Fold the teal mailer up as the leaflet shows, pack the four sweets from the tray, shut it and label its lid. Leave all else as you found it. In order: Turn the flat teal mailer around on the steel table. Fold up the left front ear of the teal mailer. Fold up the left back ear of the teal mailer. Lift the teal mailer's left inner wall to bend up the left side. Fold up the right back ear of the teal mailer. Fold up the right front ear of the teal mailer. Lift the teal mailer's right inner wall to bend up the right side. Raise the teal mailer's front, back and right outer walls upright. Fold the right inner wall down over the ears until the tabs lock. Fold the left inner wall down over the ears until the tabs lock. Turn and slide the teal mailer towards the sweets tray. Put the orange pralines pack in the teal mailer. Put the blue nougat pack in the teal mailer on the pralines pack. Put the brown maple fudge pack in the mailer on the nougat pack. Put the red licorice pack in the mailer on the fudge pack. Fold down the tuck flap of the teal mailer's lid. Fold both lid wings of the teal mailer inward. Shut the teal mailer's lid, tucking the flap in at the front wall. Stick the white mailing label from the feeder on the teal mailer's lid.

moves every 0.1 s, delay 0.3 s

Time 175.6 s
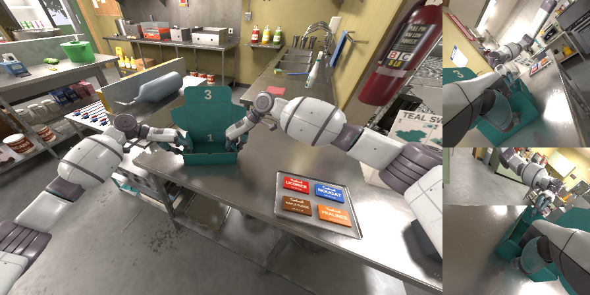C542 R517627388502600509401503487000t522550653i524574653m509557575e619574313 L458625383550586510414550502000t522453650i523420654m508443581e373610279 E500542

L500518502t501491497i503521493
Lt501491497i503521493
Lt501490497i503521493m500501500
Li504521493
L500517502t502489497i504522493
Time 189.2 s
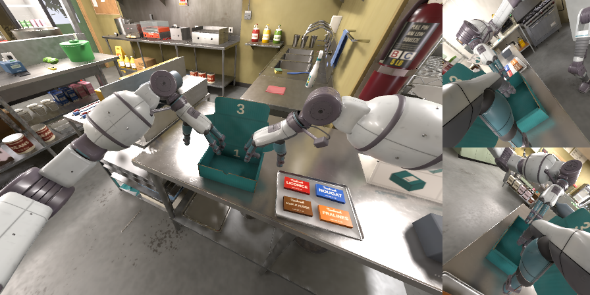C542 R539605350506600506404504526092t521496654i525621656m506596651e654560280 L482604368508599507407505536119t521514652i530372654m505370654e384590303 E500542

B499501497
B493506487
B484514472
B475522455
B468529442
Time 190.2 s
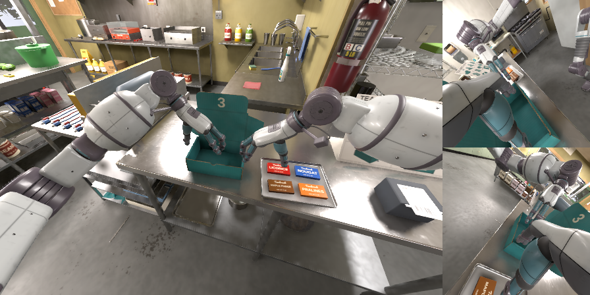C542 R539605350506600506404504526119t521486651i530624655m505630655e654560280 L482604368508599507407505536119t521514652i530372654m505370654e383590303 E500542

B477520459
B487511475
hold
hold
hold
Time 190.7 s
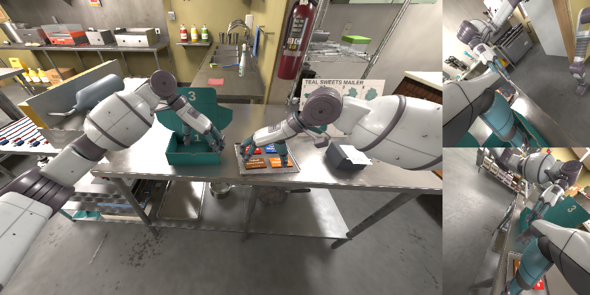C542 R539605350506600507404504526119t522486651i530624655m505630655e655560281 L482604368508599507407505536119t521514652i530372654m505370654e384590304 E500542

hold
hold
hold
hold
hold
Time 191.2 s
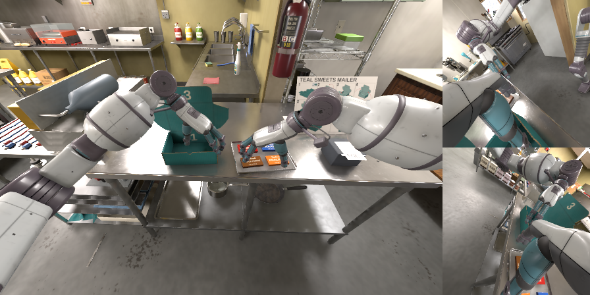C542 R538606350506600506404504526119t522486651i530624655m505630655e654560279 L482604368508599506407505536119t521514652i530372654m505370654e384590302 E500542

hold
hold
hold
hold
hold
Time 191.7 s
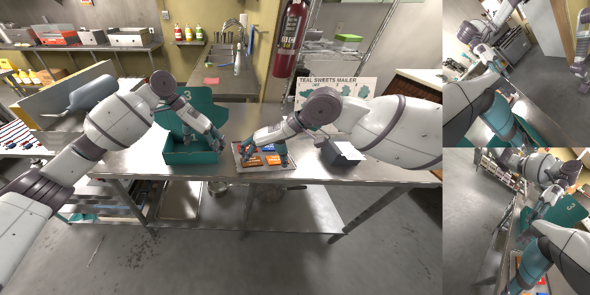C542 R539605350506600506404504526119t522486651i530624655m505630655e654560280 L482604368508599507407505536119t521514652i530372654m505370654e384590303 E500542

hold
hold
hold
hold
hold
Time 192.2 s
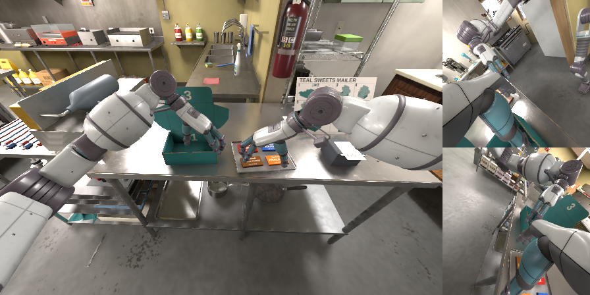C542 R539605350506600506404504526119t522486651i530624655m505630655e654560280 L482604368508599507407505536119t521514652i530372654m505370654e384590303 E500542

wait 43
R506499504500508501500t500509502i500502500m500498500 L486498503497493500500t500493502i500502501m500503501
R512498508500516501500t500512502i500498500m500495500 L472496505493486499500t500489502i500506501m500507501
R515496509500519502500t500514501i500494499m500491499 L463495506491482498500t500487501i500509500m500510500
R514496509500519502500t500512500i500491499m500490499 L463495506491482498500t500488500i500510500m500511500
R515497510500519501500t500511500i500491499m500489500 L464495507492482499500t500490500i500509500m500510500
R514498510500519501500t500511500i500491500m500489500 L466496507492483499500t500491500i500510500m500510500
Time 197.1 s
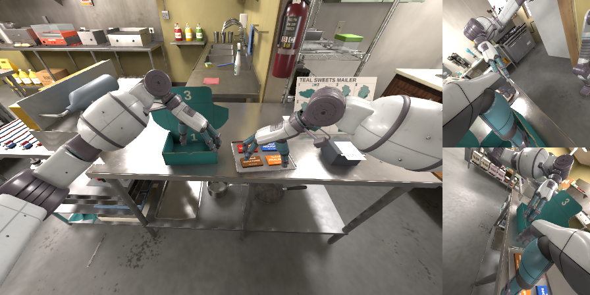C542 R541605352506600505407503537113t522493653i530624655m505628655e655559278 L477603369508600503404507527114t521508653i530375655m506373655e380590301 E500542

R515498510501520501500i500490500m500489500 L465497507492483499500t500490500i500510500m500511500
R515497510501520501500t500506500i500489500m500489500 L464495507491482499500t500489500i500510500m500511500e478491483
R514496509501519502500t500504500i500495500m500495500 L464495506491482499500t500490500i500510500m500511500
R514496509500519502500i500496500m500495500e503495495 L465495506492483499500t500491500i500511500m500511500
R515497509500519501500t500501500m500499500 L465496506492483499500t500492500i500511500m500511500
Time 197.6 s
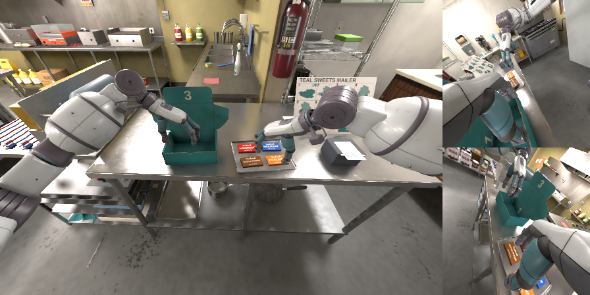C542 R548603357504600503425501566078t522511653i529609654m506611654e659558273 L458601371512599491401511494080t521491654i530391655m506390655e369588291 E500542

R515497510500519501500t500507500i500494500m500497500 L464496506492482499500t500492500i500510500m500510500
R515498510500519501500t499500500i500499500 L464497506491482499500t500498500i500505500m500505500
R515497510501519501500t500504500i500497500m500498500 L464496506492483499500t500498500i500503500m500504500
R514497510501519501500t500497500i500502500 L464495506492483499500i500502500m500501500
R514497509500520501500t500498500m500499500 L465496505492483499500t500494499i500506499m500503499
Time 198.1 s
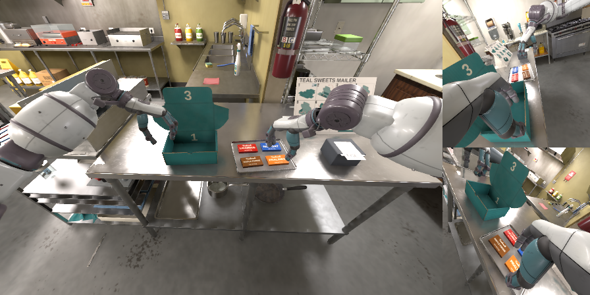C542 R556602362502600502453499588066t522516653i529601654m506604654e660557270 L440598374518596480408510461049t521477654i530408655m506408655e359584283 E500542

R514497509500520501500 L464496506491482500500t500497500i500501500m500501500
R514498509500518501500 L466496506492483500500e487488487
R509499506500511500500 L479497504496490500500m500499500e491491491
L492499501499496500500
hold
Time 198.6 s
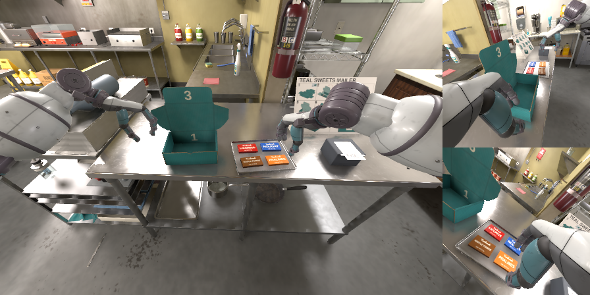C542 R564600367500600502486498599065t521516653i529601654m506601654e660558271 L422596377528592472425503434039t521472653i529414654m506412654e352580275 E500542

hold
hold
hold
hold
hold
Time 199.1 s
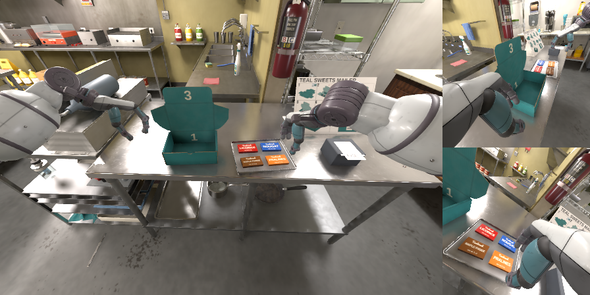C542 R566600368500600502496498600065t521515653i529601654m506601654e659558272 L416595377531591472432500427041t521473654i529412655m506411654e350577272 E500542

R500500501
hold
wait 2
R498518509500498500500t500501500e498504503
R496536517500496500500t500505500i500497500m500499500e494512507
R495548522500496500500t500501500i500499500e492518509
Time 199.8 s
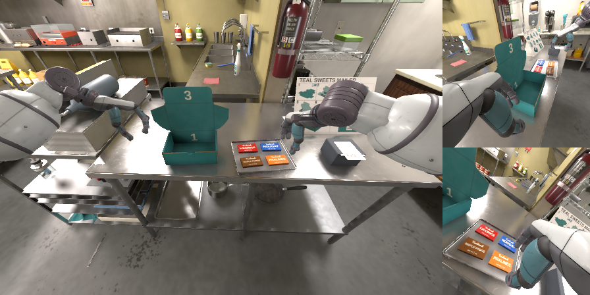C542 R566600369500600502496498600065t521515653i529601654m506601654e659558272 L417595377531591472432500427041t521473654i529412655m506411654e350577272 E500542

R496547521501496501500t500502500i500498500e492519507
R497545515t500507500i500495500m500497500e494516504
R499539508501498500500t500499500i500499500m500498500
R499531502t500498500
R500524499
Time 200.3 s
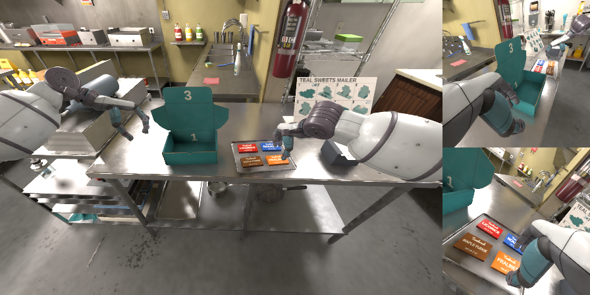C542 R564619377500600502490498599061t522518653i529599654m506600654e656564275 L417595377531591472432500427041t521473654i529412655m506411654e350577272 E500542

R500513494
R501505488
R502500485
R502500484
R501497491
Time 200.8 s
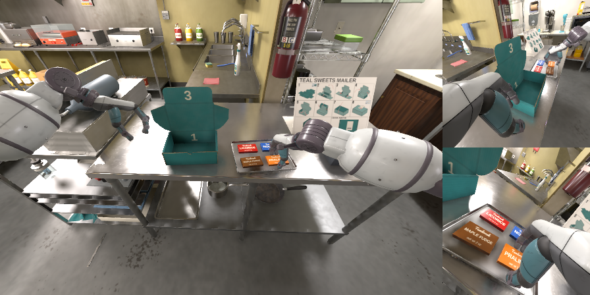C542 R564631377500600502489498599060t521519653i529598654m506599654e655569275 L417595377531591472432500427041t521473654i529412655m506411654e350578272 E500542

R500494499t499497500
hold
Rt500499500
R500500500
Rt500501500
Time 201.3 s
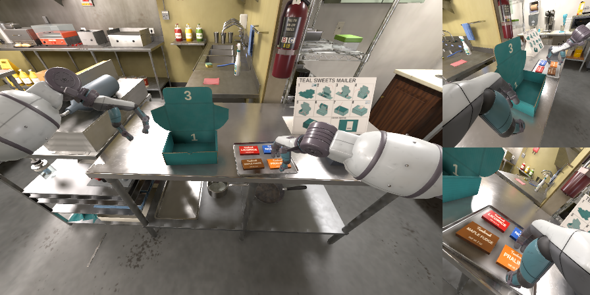C542 R564630373500600502489497599061t521517653i529598654m506599654e657569272 L417595378531591472432500427041t521473654i529412655m506411654e350578273 E500542

hold
hold
R500502500500504500500t500498500i500503500m500502500
R500505500500507500500
R500509499500506500500m500502500
R500511499500502500500e498503502
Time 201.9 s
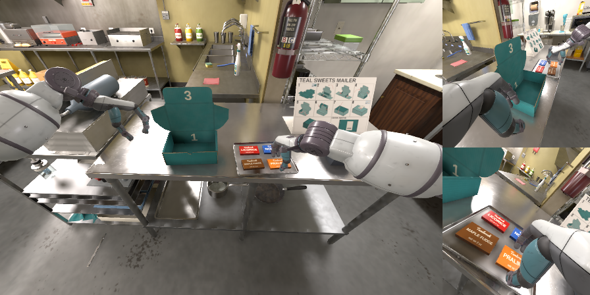C542 R564630373500600502489498599061t521517653i529598654m506599654e657568272 L417595378531591472432500427041t521473654i530412655m506411654e350578272 E500542

R500509499t500498500e500500501
hold
Rt500497500
Rt500496500
Rt500500501i500498500m500498500
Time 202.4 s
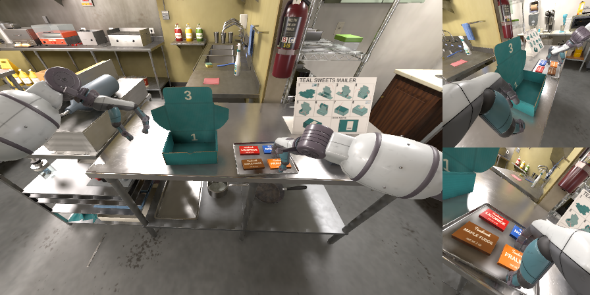C542 R564632373500600502496498600063t521517653i529601654m506601654e656569273 L417595377531591472432500427041t521473654i529412655m506411654e350577273 E500542

R501504499t500504500i500495500m500495500
R501502499
R501502500t500504500i500495500m500495500
Rt500504500i500495500m500495500
Ri500495500m500495500
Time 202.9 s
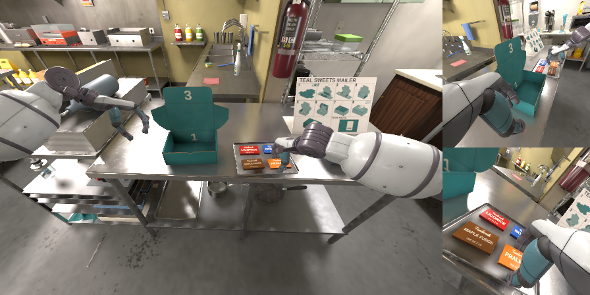C542 R564632373500600501496499600059t521518653i529598654m506598654e656569273 L417595377531591472432500427041t521473654i530412655m506411654e350577273 E500542

Rt500504500i500495500m500495500
Rt500501500i501500500m500499500
Rt500505500i500499500
Rt501509499i500496499m500499499
Rt501512499i500494499m500497499
hold
R500498500t501512498i500493499m500495499
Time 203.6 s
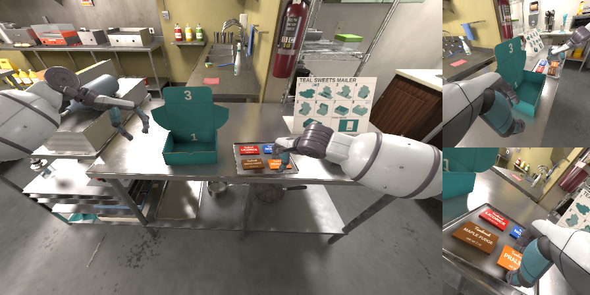C542 R564632373500600502496498600052t521520653i530592654m506593654e656569273 L417595377531591472432500427041t521473654i529412655m506411654e350577272 E500542

R499479501
R496457501
R488445502t500511499e497483512
R478448503e491485521
R466456506e482491532
R457467508e476497538
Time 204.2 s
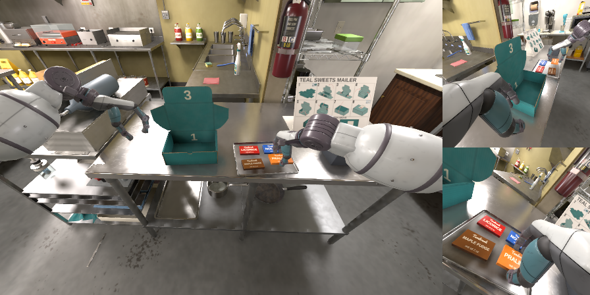C542 R563620373500600502496498600050t522521653i530591654m506592654e657567273 L417595377531591472432500427041t521473654i529412655m506411654e350577272 E500542

R449481509e469503543
R445491509e463506544
R443499509e461508542
R444500510500499500500e458507540
R443502509e458507537
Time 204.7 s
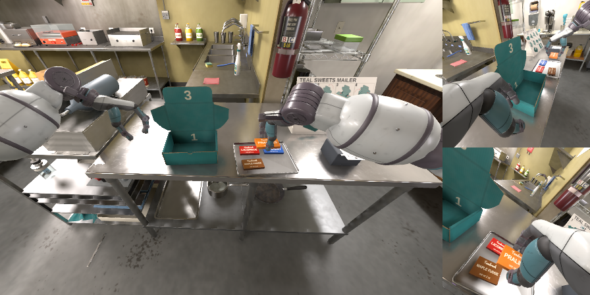C542 R543603376500600502496498600050t521521653i530591654m506592654e647563289 L417595377531591472432500427041t521473654i529412655m506411654e350577272 E500542

R443502509e455507535
R443502509e453506533
R444502509e452505531
R444502509e452503528
R444501509501499500500e450502526
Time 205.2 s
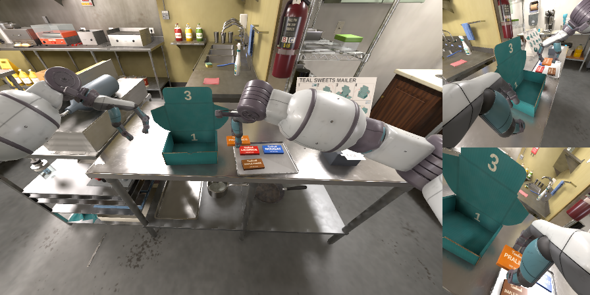C542 R513604381500600501495499600050t521521653i530591654m506592654e624567310 L417595377531591472432500427041t521473654i529412655m506411654e350578272 E500542

R443501509e449501523
R444503509e450502520
R445504510e449501517
R448511510e452505513
R462527509e465513506
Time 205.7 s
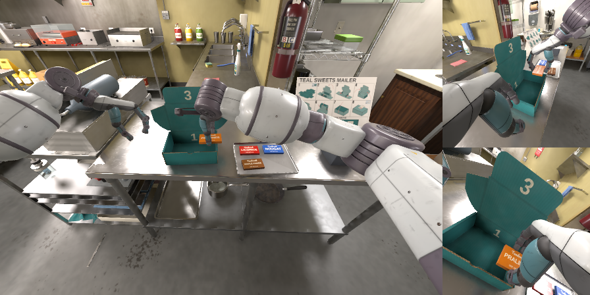C542 R484605385500600501494499600050t521521653i530591654m506592654e598569324 L417595377531591472432500427041t521473654i529412655m506411654e350578272 E500542

R480544509e481521499
R494551507e494525495
R500546504e500523493
R502538501e502519493
R501526501e502513495
